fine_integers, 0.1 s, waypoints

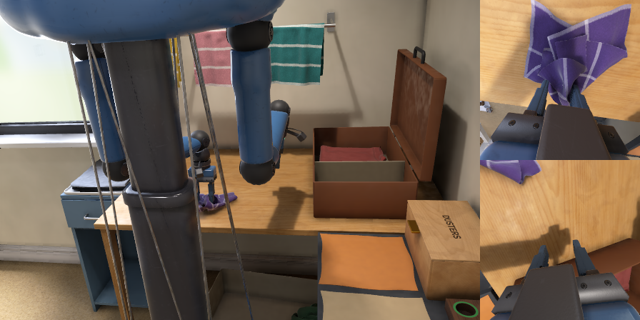R 447 -226 912, 31 11 -95, 95 0 31, 50. L 329 34 807, -9 0 -100, 0 -100 0, 45. Base. Camera -981 -388 1516, 90 19 -38, 17 -98 -8
44663,-22581,91169,20747,21150,4437,5005,32916,3362,80692,31356,56,-1406,4457,0,0,0

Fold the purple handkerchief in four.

44719,-22573,91186,20758,21137,4373,5005,33607,3950,84719,31363,-1472,-604,4157,-6,-18,-7
